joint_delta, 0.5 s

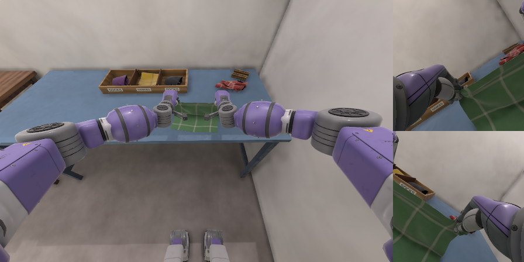R joints 81 30 -100 81 -12 -54 106, 648 -110 127, 54 -1 -84, 84 -1 54, 0, tips 13 43 125, 21 51 126, 3 49 127, -12 47 122. L joints 73 31 -86 81 -16 -50 97, 651 110 128, 55 -1 -84, -84 1 -55, 0, tips 15 -47 124, 28 -50 126, 3 -49 125, -13 -47 122. Torso joints 497. Base. Head 0 54. Camera 121 0 601, 59 0 -81, 0 -100 0

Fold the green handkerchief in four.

R426485491505368419589500t504524491i499485494m502491495r500501500 L422512509493327513604500t503479490i492514494m501506497 T499 B500500500 E500500
